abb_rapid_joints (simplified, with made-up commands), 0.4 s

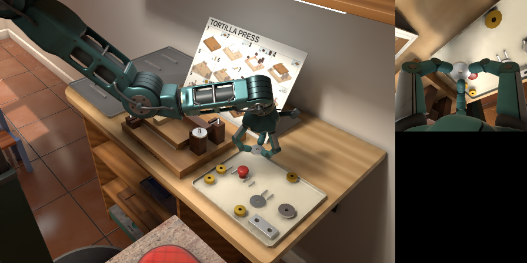R joints 51 40 62 38 -86 112, 487 -369 67, 0 0 -100, -94 -34 0, 34, tips 0 -27 136, 21 12 136, -22 13 136. Torso joints 749. Base. Camera -172 -780 723, 57 55 -61, 69 -72 -1
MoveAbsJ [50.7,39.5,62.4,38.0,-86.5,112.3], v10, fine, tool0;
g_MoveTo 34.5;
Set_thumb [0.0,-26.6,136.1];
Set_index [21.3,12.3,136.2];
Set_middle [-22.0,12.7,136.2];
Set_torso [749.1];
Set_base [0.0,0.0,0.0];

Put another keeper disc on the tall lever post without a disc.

MoveAbsJ [48.7,37.1,83.2,35.5,-96.7,128.9], v300, fine, tool0;
g_MoveTo 19.5;
Set_thumb [0.0,-20.7,133.2];
Set_index [13.4,7.4,132.2];
Set_middle [-14.1,7.7,132.2];
